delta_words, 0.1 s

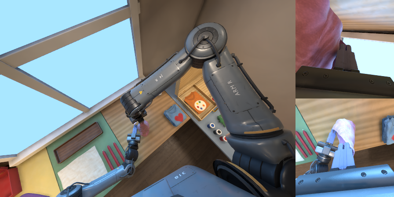R -56 634 133, 0 100 0, 84 0 54, 2. L -100 827 107, 2 41 91, -100 0 2, 2. Base. Head -25 67. Camera 966, 0 92 40, 100 0 0

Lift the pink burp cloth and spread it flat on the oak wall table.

R right 1 tipaway 0 close 2 L left 2 up 1 near 1 tipnear 1 cw 1 close 2 B500500500
